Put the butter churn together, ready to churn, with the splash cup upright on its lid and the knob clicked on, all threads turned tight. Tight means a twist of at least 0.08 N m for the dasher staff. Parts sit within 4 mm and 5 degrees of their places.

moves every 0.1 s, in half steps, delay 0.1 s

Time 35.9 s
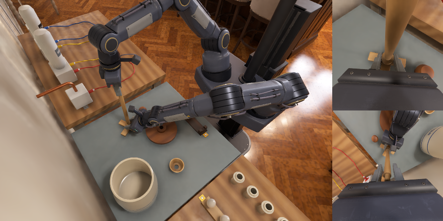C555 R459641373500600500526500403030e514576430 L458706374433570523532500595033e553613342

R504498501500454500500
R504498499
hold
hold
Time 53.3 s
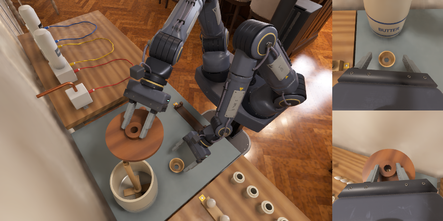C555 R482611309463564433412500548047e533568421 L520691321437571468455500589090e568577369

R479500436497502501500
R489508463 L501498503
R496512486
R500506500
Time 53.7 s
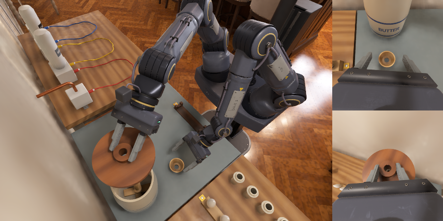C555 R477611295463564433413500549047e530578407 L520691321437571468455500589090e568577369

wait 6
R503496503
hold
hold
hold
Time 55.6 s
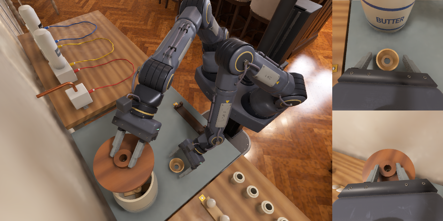C555 R477618294463563432413500549047e530579406 L517706320437571468455500589090e557591366

R503578503 L502502501500500500460
R501594503 L502498501500500500460
R501602504 L502498501500500500460
R501602504 L502498501500500500490
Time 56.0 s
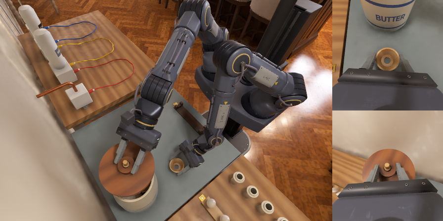C555 R477634294462564433413500549047e529581405 L517707320437571468455500589063e556592367

R503596503 L502498501500500500490
R503580503 L499498502500500500490
R501558503
R501536503
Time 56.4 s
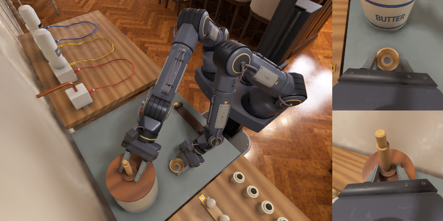C555 R476654294463564433413500549047e528586400 L517707320437571468455500589063e556592367

R501520503 L502498501
hold
R501500503
hold
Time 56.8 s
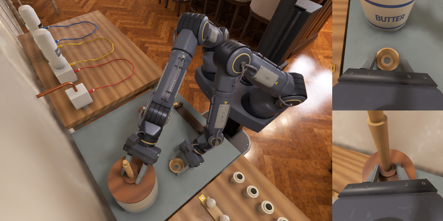C555 R476659294462564433413500549047e528588398 L517707320437571468455500589063e556592367

hold
hold
hold
R501502503500500500525
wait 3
R501500503
hold
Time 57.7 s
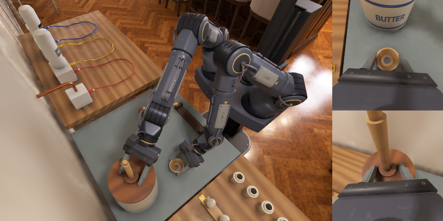C555 R476659294463564433413500549072e528588398 L517707320437571468455500589063e556592367

hold
hold
R508494513 L502480501
R519486532 L500448500e530456506
R528476554500500500496 L491416497
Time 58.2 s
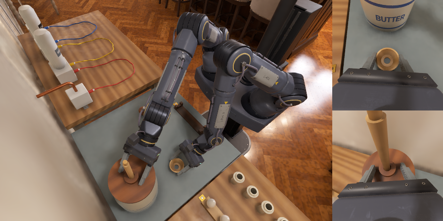C555 R477659295463564433413500549072e528587399 L517706319437571468455500589063e557591367

R531470576500502500500 L478394490
R523476594500504500500 L470388483
R513486604500506500500 L465386478
R504496607500508500500 L463388479
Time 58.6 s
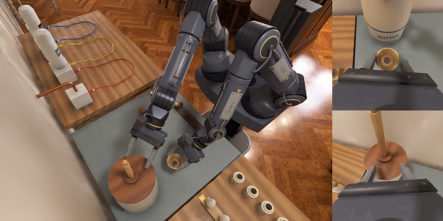C555 R482655310462564433413500550068e534575408 L513686317437571468455500589063e571575365

R497504609500510500500 L463388479499498502500
R494512610502510501500 L465388480
R494518612503510499500 L463386479
R495522608501510498500 L463386477
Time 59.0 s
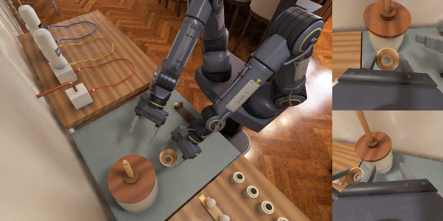C555 R481655332457564436416500555068e540566418 L505664313437570467454500589063e588564359

R494528606500510500500 L463386479
R494534604502510501500 L465386480
R496540600502510501500 L465388480
R496546600500512500500e497502497 L463388479
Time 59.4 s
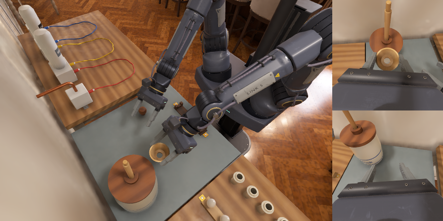C555 R480661353453564439420500560068e542563424 L498641308437570467454500589063e600561350

R494552597500510500500e487510487 L463392479
R496558592500510500500e475518481 L456408474
R494564591500510500500e462526476 L440428465499498502500
R494568591502510501500 L429456459
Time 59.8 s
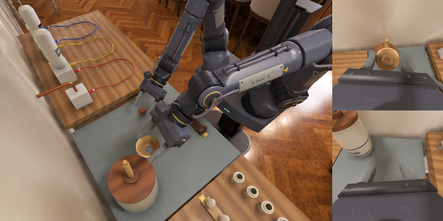C555 R479672373449564442425500566068e539564423 L490619303437571467454500589063e600563346

R494568591502510501500 L431484462
R497562583500510500500 L450502473
R498550567500508500500 L479514487
R501536547 L497512497
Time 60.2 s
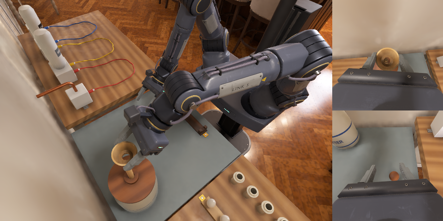C555 R477686391445564446430499571068e528572418 L476614295437571467453500589063e587571343

R501516522500502500500
L502500501
R502498501
hold
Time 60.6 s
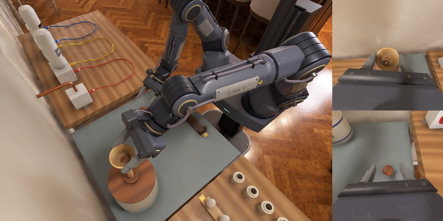C555 R477691397444564448432500573068e523577416 L475616295437570467453500589063e586571342

hold
R499512496 L502500501
R494526492 L503502499
R489544488 L503506499
R487552487e472556459 L503510499
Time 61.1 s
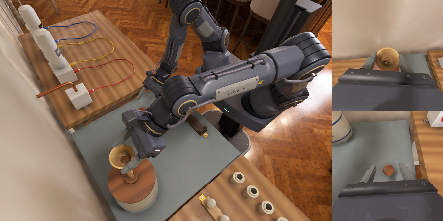C555 R476693396444564448431500573068e521579414 L475616294437570467453500588063e586571342

R489554488e474558459 L502518501
R492544491e479550470 L502528501
R497532495e485536482 L502534501
R501518498500500500460e491522489 L504542501
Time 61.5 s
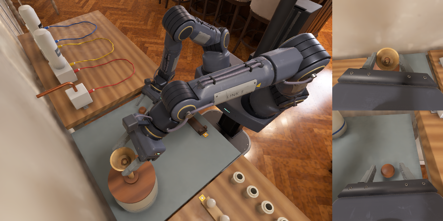C555 R474704394444564448432500573068e516590407 L475620294437570467453500588063e586572342

R502508501500500500460 L502562501
R501502503500500500460 L501582503
L501598503
L501592503
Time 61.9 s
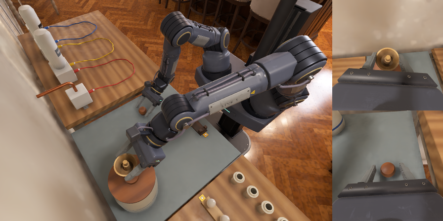C555 R474706393444564448432500573068e515593405 L475633294437570467453500589063e584573341

R502498501500500500460 L501576503
R502498501500500500490 L504558501
R502498501500500500490 L504536501
R502498501500500500490 L504520501
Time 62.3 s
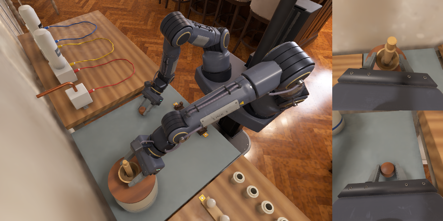C555 R474707393444565448432500573042e515593405 L475650294437570467453500589063e579577341

L502510501
hold
R500498500
hold
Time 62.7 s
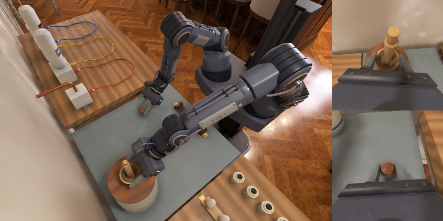C555 R474706393444565448432500573042e515593405 L475652294437570467453500589063e578577340

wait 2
L502504501501500498527
hold
L502502501500500500500
hold
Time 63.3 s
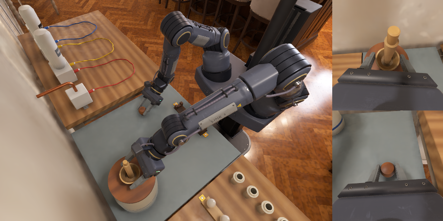C555 R473706393444565448432500573042e515593405 L475653294437571467453500589078e578578340

hold
hold
R503482499500498500500 L515496507
R501452496500496500500 L534494518
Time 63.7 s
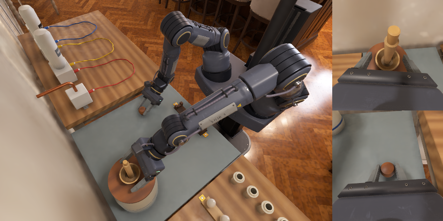C555 R473706393444565448431500573042e515593405 L475653294437570467454500589090e578578340

R502426482500494500500 L556484528
R504412457500492500500 L576476532500502500500
R505412436500492500500e569424534 L585468525500506500500
R504412427500494500500 L587460512500510500500
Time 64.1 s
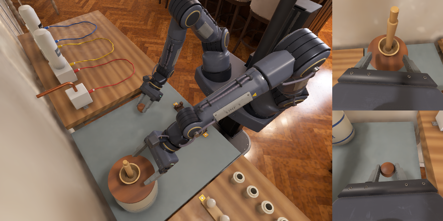C555 R474691387447565445428500570042e522580413 L488650300437570467454500589090e586570344

R503414423499494502500 L583452499501514498500
R502412420497494501500 L583442486501520498500
R504414421498492499500 L584440476500522500500
R503414423500492500500 L587442473500524500500
